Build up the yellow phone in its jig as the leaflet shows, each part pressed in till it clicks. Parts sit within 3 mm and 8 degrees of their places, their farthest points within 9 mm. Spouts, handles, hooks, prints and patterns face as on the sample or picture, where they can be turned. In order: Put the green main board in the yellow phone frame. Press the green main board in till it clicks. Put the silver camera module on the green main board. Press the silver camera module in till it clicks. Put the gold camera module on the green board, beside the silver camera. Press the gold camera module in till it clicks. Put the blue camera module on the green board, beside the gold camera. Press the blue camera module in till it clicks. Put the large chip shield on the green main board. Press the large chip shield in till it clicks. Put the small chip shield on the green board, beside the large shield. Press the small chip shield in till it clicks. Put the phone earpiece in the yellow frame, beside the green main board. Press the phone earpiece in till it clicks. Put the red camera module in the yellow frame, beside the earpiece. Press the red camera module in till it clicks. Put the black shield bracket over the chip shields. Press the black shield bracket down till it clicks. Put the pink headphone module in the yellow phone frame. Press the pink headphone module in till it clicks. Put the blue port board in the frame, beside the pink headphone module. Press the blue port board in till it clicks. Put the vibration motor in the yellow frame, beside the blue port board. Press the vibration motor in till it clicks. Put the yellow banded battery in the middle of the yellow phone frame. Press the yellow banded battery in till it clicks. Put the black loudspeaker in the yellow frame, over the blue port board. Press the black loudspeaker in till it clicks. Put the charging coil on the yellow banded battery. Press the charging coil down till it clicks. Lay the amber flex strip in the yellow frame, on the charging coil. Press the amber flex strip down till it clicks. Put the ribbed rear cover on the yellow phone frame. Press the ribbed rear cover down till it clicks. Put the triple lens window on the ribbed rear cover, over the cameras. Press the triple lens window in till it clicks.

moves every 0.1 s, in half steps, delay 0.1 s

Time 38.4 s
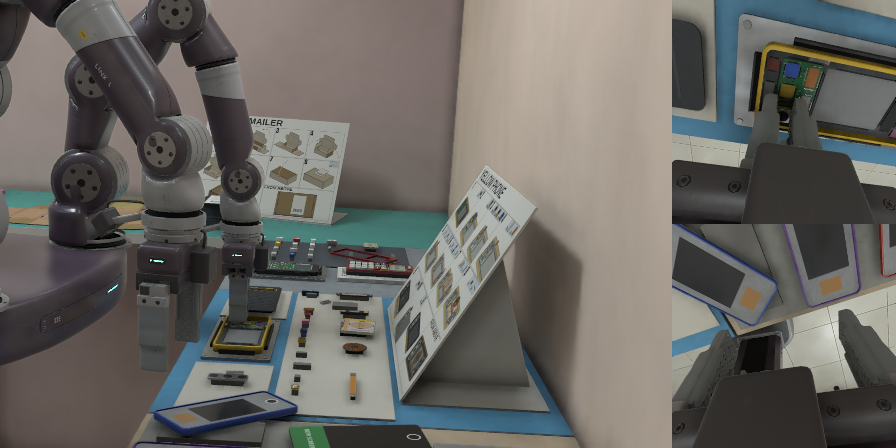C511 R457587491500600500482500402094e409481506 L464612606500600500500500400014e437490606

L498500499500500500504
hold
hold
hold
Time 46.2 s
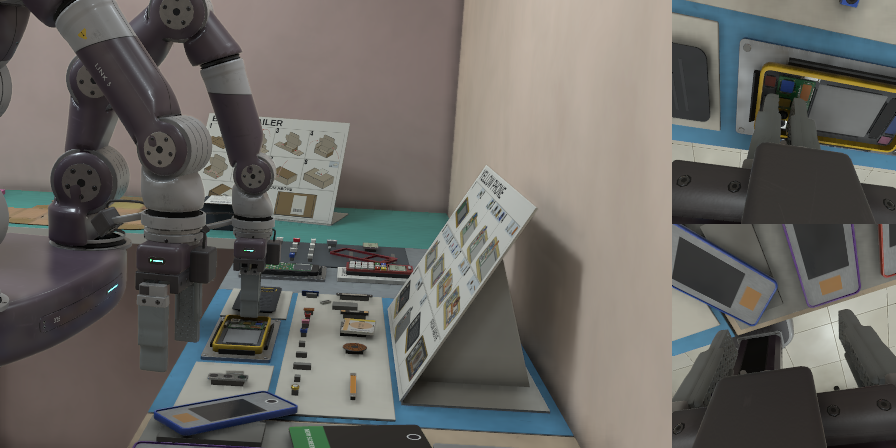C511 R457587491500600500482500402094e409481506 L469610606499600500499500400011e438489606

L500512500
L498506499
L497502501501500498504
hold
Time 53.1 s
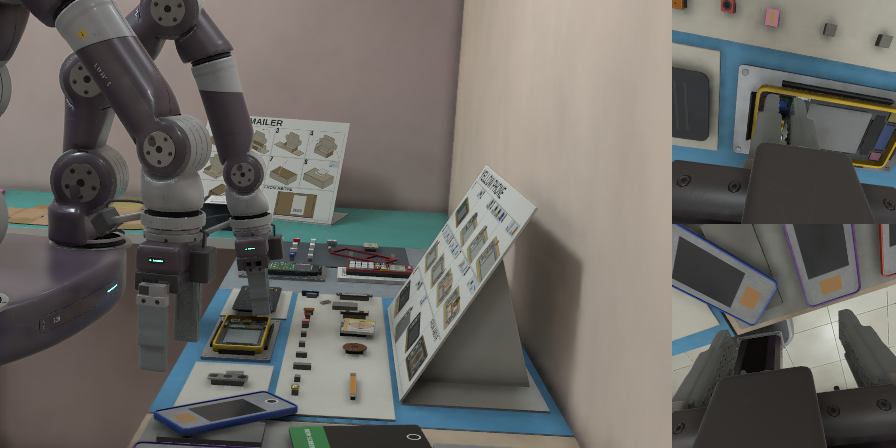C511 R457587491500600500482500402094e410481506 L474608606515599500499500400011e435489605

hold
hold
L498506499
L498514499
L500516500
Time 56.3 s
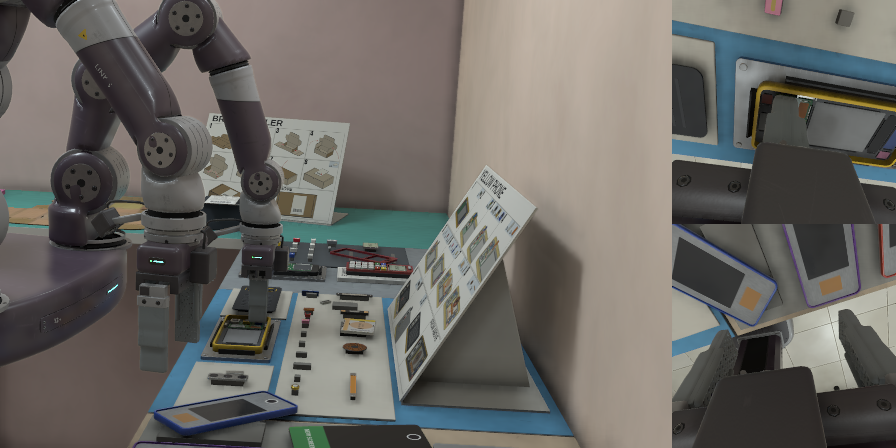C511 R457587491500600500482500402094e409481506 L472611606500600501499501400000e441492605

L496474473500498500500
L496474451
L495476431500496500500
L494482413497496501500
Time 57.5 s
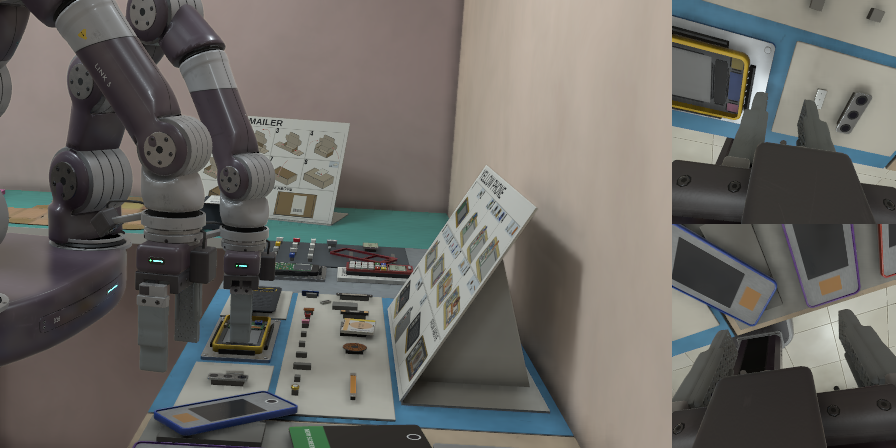C511 R457587491500600500482500402094e409481506 L470605560499600502506502400030e436491582

L498522467
L500514485
L497504497498498499500
L497498501
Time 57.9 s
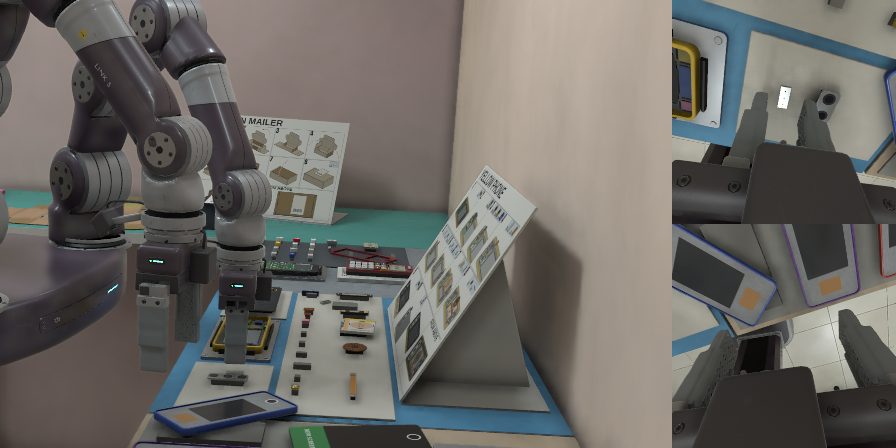C511 R457587491500600500482500402094e409481506 L469609552499600501507501400030e438495577

hold
L499502502498500499487
L499512502498502499500
L499522502
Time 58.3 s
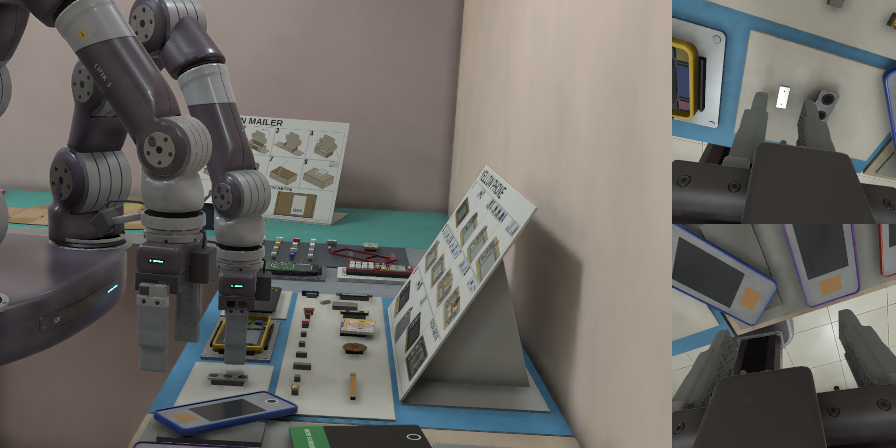C511 R457587491500600500482500402094e409481506 L469609552500600500508500400022e438495577

L499524502
L497520501
L497512501
L497504501
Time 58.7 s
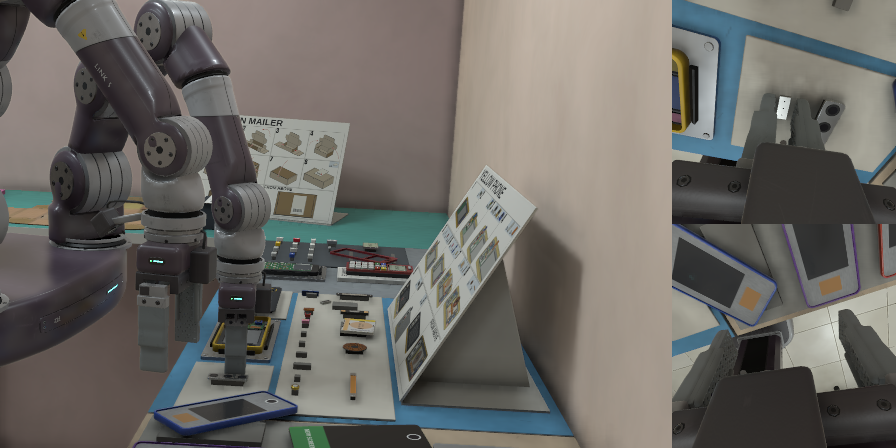C511 R457587491500600500482500402094e409481506 L469614552499600500507500400017e441498575

hold
hold
L499500502500500500492
hold
hold
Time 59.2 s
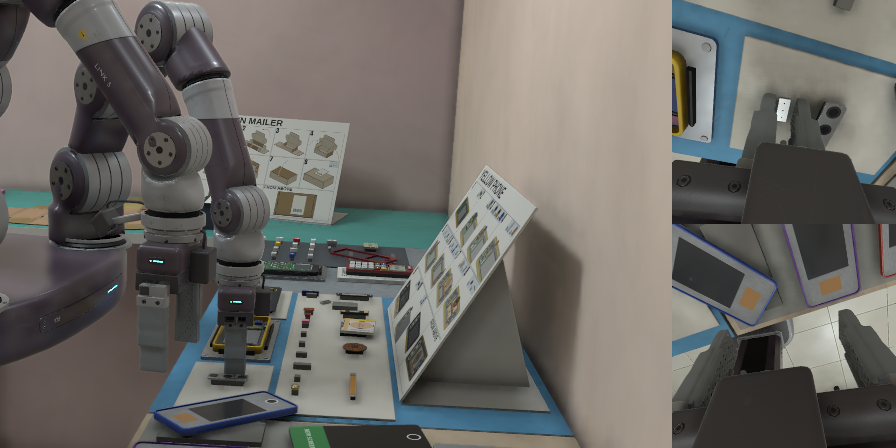C511 R457587491500600500482500402094e410481506 L469615552500600500507500400010e441498575

hold
hold
hold
L497492501
L497484501
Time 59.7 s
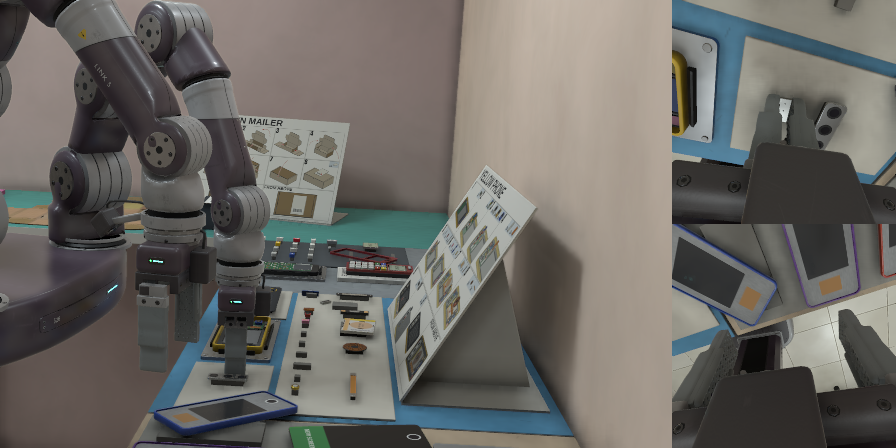C511 R457587491500600500482500402094e409481506 L469615552500600500507500400010e441498575

L497478501
L499474504
L497472512
L496472526502502501500
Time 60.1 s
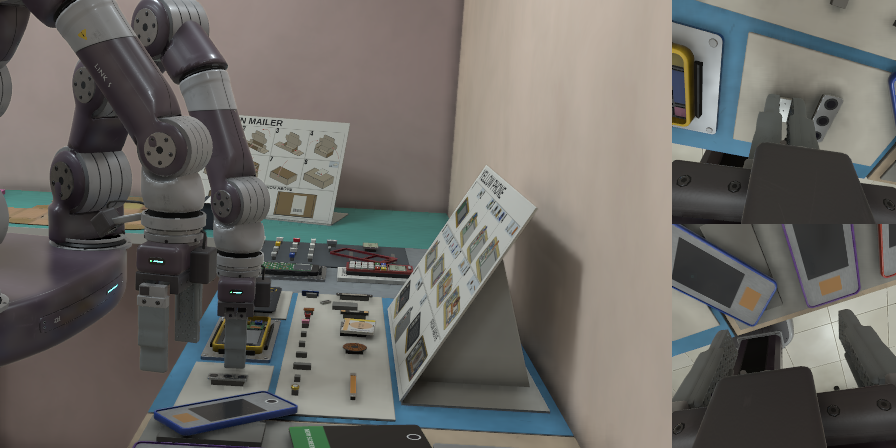C511 R457587491500600500482500402094e409481506 L469611552500600500507500400010e439496576

L494474547504504500500
L491476565504504500500
L491480581504504500500
L490484589506504500500
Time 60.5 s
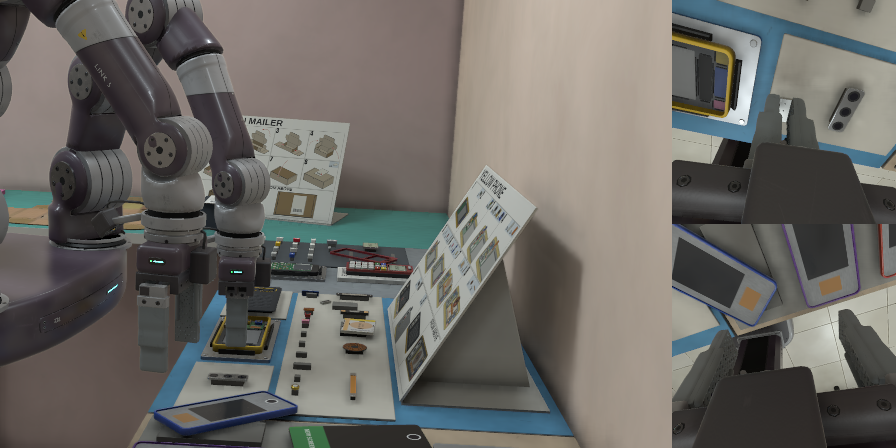C511 R457587491500600500482500402094e410481506 L468605561500600502505502400010e435491583

L489490592506504500500
L488496594506504500500
L490502595509504499500
L491506593509504499500
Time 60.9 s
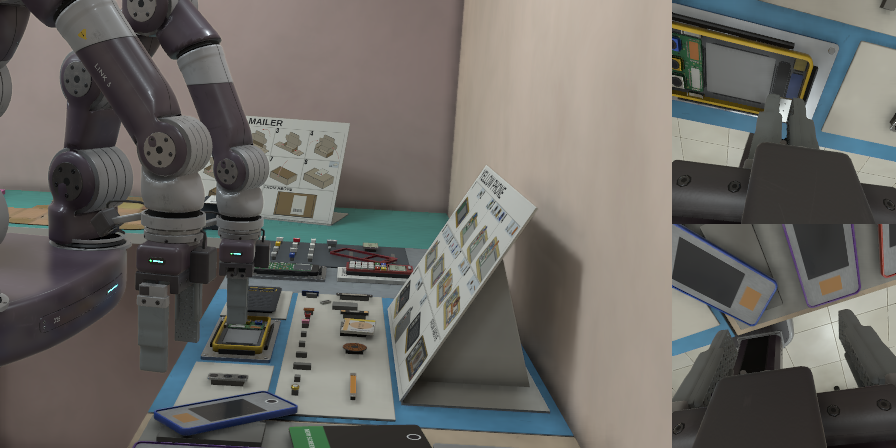C511 R457587491500600500482500402094e410481506 L466603580500600505502505400010e432487592

L491512582506504500500
L491516570506504500500
L493520549
L494520532
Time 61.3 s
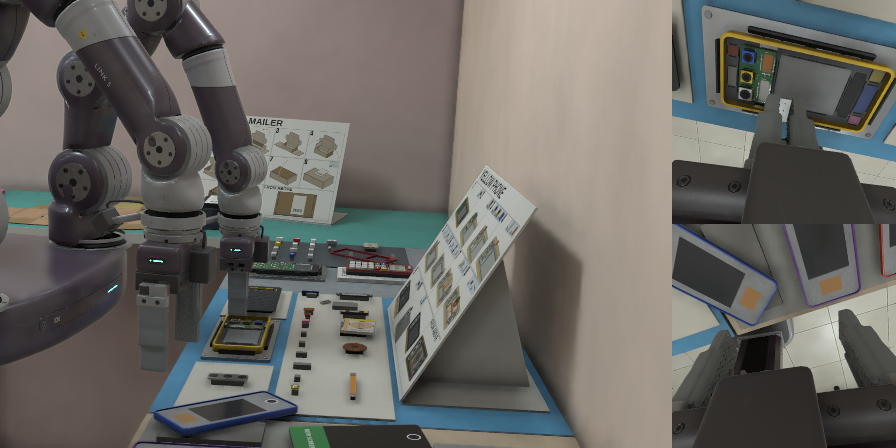C511 R457587491500600500482500402094e409481506 L465606597500600508499508400010e433487599

L496514516
L500504506503500499500
hold
L498498499
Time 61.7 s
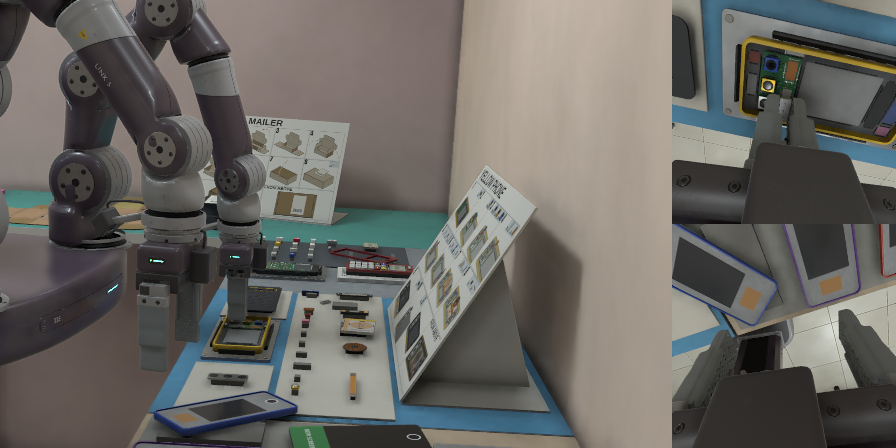C511 R457587491500600500482500402094e409481506 L464609602500600510499510401010e435489600

hold
hold
L500506500
Re500502500 L500512500e521506496
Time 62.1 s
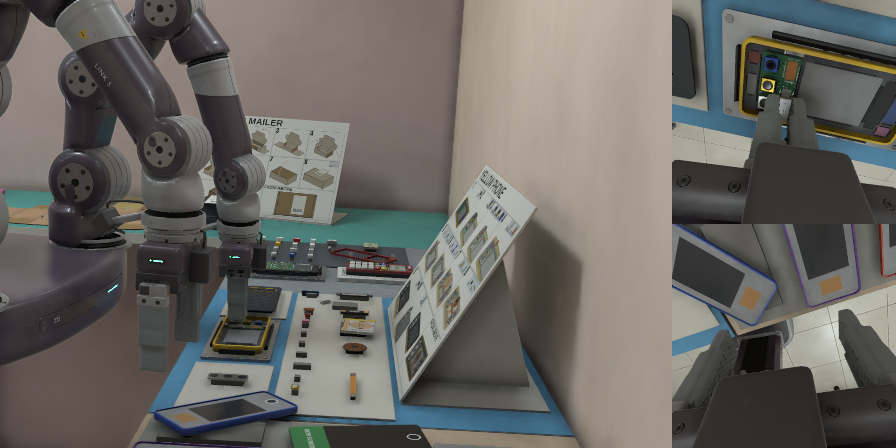C511 R457587491500600500482500402094e409481506 L464609601500599510499510401010e435489600

L500514500
L497512501
L497506501
L497500501500500500504
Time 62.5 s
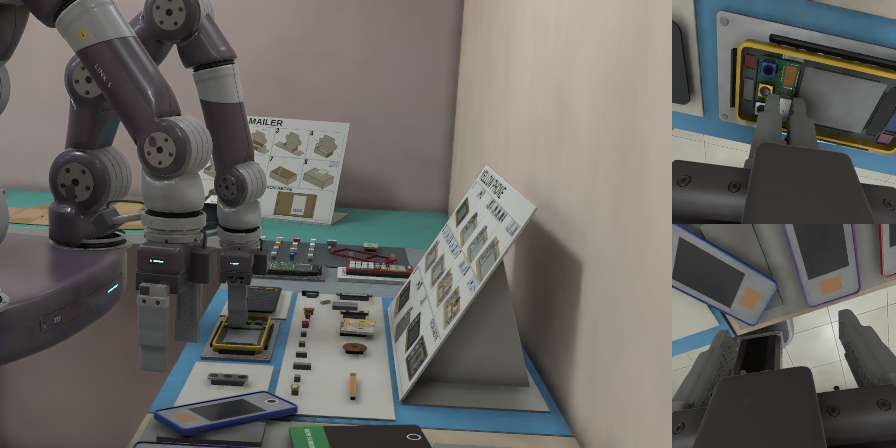C511 R457587491500600500482500402094e409481506 L464612601500599511499511401010e438490599

hold
L500500500
hold
hold
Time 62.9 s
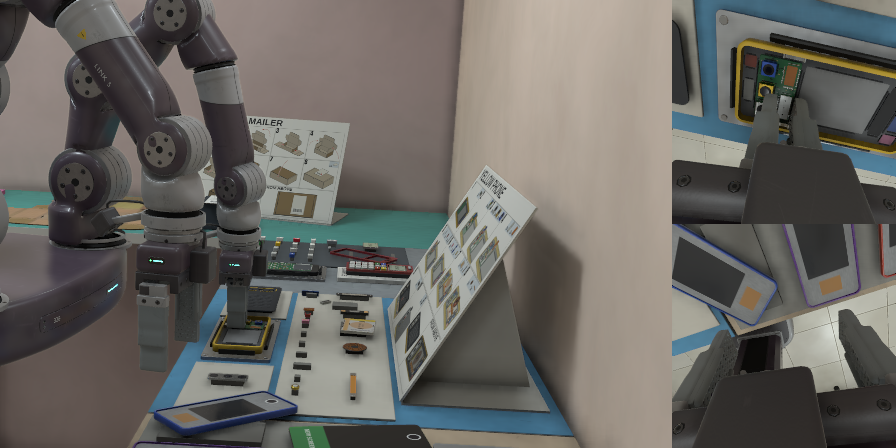C511 R457587491500600500482500402094e409481506 L464612601500599511499511401014e439490599

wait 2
L500496500
L500494500
L498492499496500500500
L496494499491500501486
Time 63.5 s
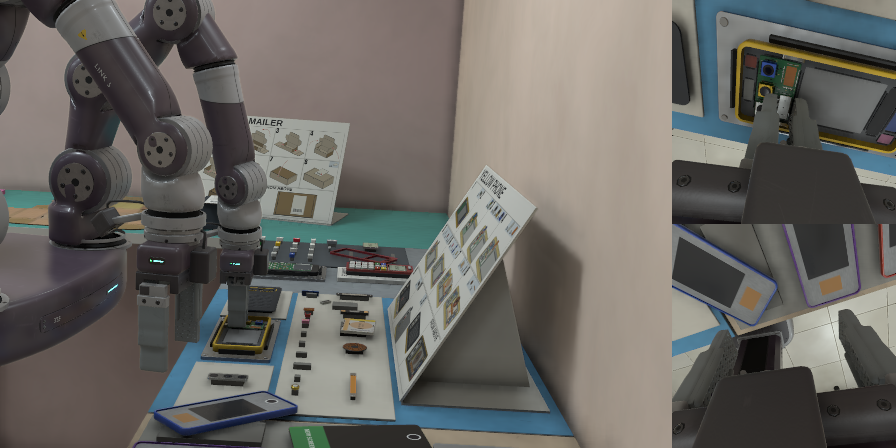C511 R457587491500600500482500402094e409481506 L465611601500599510499510401014e438490599

L496496499487500501500
L498498499485500500500
L500502500
L498506499496500499500
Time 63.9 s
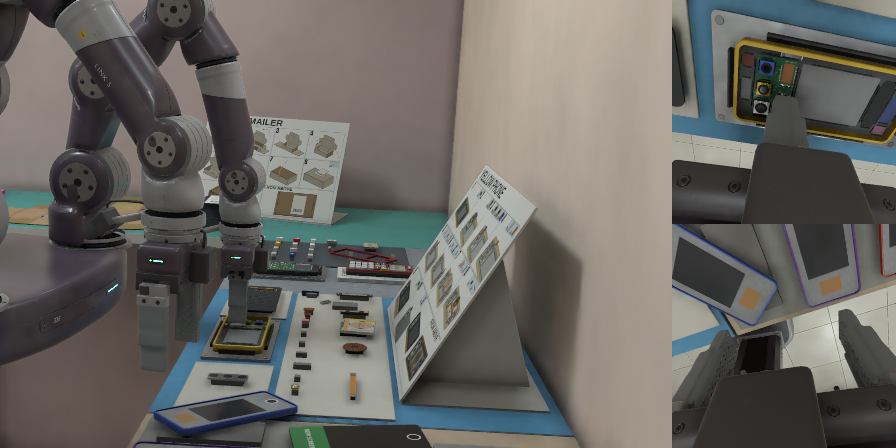C511 R457587491500600500482500402094e409481506 L464611601499600501499501400000e439489602

L498508499
L497510501
L500508500
L500512500
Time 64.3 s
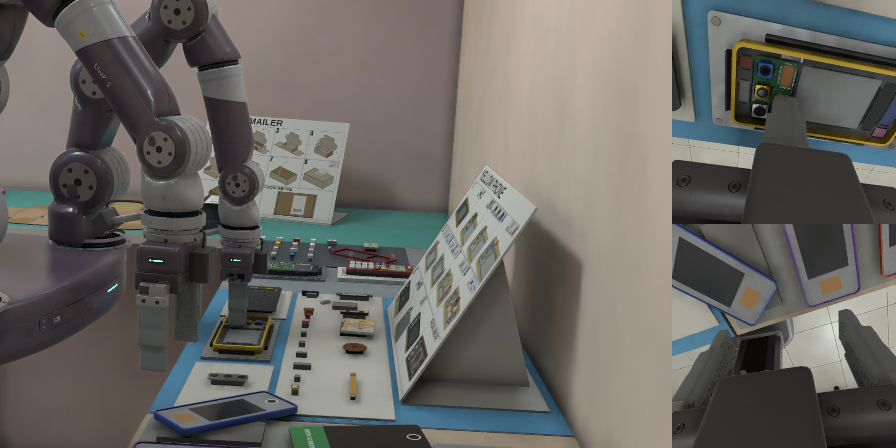C511 R457587491500600500482500402094e409481506 L464612601500600500499500400000e440490602

hold
hold
L499516502
L497520501
L499520502
